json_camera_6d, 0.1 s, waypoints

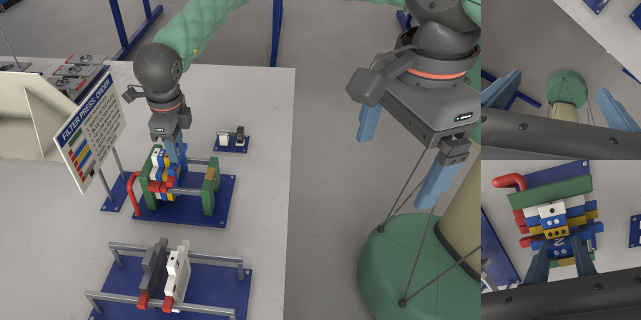R -145 -20 781, 3 72 69, 13 -69 72, 31. L 185 3 420, 3 73 68, -29 -65 70, 110. Camera 674, -3 -73 -68
{"right": {"position": [-0.145, -0.020, 0.781], "rotation": [-0.991, -0.066, 0.118, 0.130, -0.686, 0.716], "gripper": 0.031}, "left": {"position": [0.185, 0.003, 0.420], "rotation": [-0.957, 0.221, -0.190, -0.290, -0.649, 0.704], "gripper": 0.110}}

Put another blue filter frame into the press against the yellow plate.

{"right": {"position": [-0.147, -0.012, 0.789], "rotation": [-0.989, -0.074, 0.125, 0.142, -0.686, 0.714], "gripper": 0.000}, "left": {"position": [0.186, 0.002, 0.420], "rotation": [-0.957, 0.220, -0.191, -0.290, -0.648, 0.704], "gripper": 0.110}}
